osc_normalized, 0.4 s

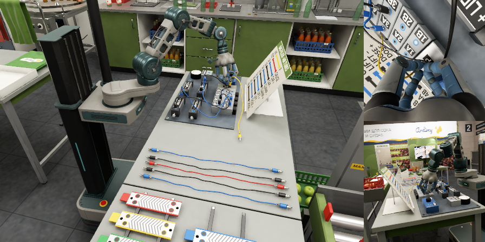R 608 273 924, 25 -30 -92, 12 95 -28, 6, tips 0 -16 155, 10 0 153, 0 9 153, -16 0 155. Base. Camera 572 -1043 1584, -14 80 -59, 99 17 -1

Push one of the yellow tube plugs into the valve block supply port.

[0.003, 0.001, 0.018, 0.139, 0.115, 0.001, 0.66, 0.000, -0.060, 0.022, 0.080, 0.000, 0.040, 0.000, 0.081, 0.034, -0.093, 0.000, 0.039, 0.000, 0.000, 0.001]
